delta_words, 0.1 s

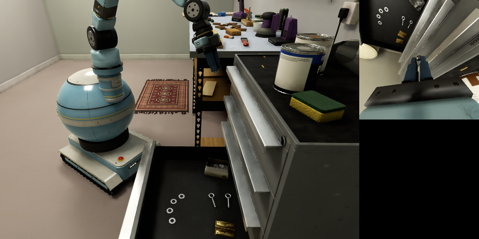R 139 274 870, 33 89 -30, 79 -9 61, 11. Camera 879, -1 51 86, 100 1 0

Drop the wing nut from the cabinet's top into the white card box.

R right 2 down 55 away 6 tipnear 2 ccw 9 tipright 1 close 11
